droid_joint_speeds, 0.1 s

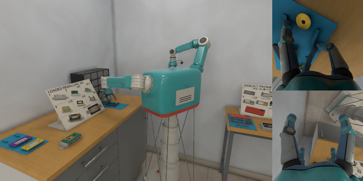R joints -1 146 12 119 -35 71 116, 319 -344 262, 0 0 -100, 0 100 0, 126, tips 0 -73 123, 72 0 123, 0 72 123, -72 0 123. L joints 79 35 -74 52 -92 84 40, 602 233 16, -1 1 -100, 99 14 -1, 2, tips 0 6 123, 81 0 120, 0 -9 123, -83 0 118. Torso joints 469. Base. Camera -831 907 536, 79 -55 -26, -58 -82 -2

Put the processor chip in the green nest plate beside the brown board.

[-0.02, 0.01, 0.01, -0.01, 0.01, 0.00, 0.00, 0.00, 0.000, 0.000, 0.000, 0.000, 0.000, 0.000, 0.000, 0.000, 0.000, 0.000, 0.000, 0.000, 0.06, 0.06, 0.02, 0.06, 0.03, 0.07, 0.02, 1.00, 0.000, 0.000, 0.000, 0.000, 0.000, 0.000, 0.000, 0.000, 0.000, 0.016, 0.000, 0.015, 0.000, 0.000, 0.000, 0.00]
